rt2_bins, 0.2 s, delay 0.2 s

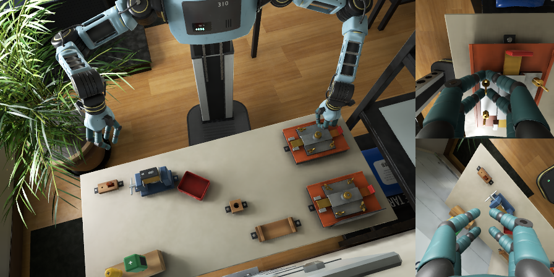R 491 -394 330, 31 -12 -94, -75 58 -32, 14, tips 19 -15 131, 19 15 131, -19 15 131, -19 -15 131. L 389 416 61, 0 1 -100, 99 13 0, 0, tips 19 6 129, 19 -3 129, -19 -5 130, -19 9 130. Base. Camera 925 -54 1138, -44 -2 -90, 11 99 -7

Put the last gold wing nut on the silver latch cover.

0 128 128 128 128 128 128 223 128 128 128 128 128 128 128 128 128 128 128 128 128 129 128 128 128 99 255 128 128 128 128 128 128 128 128 128 128 128 128 128 128 128
